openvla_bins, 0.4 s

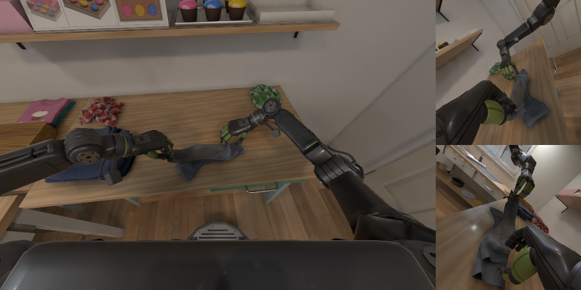R 58 -7 653, -29 61 73, -93 0 -37, 47, tips 15 15 124, 21 78 126, 4 78 125, -13 78 122, -27 80 109. L -172 38 509, 19 45 87, -79 59 -13, 0, tips 15 -42 125, 22 -52 126, 2 -50 127, -13 -47 122, -27 -49 109. Base. Head 0 54. Camera 1420, 0 -58 -81

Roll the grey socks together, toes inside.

132 121 116 127 138 141 125 128 128 128 128 128 128 128 128 128 128 128 128 128 128 128 128 128 128 128 128 128 0 128 128 128 128 128 128 128 128 128 128 128 128 128 128 128 128 128 128 128 128
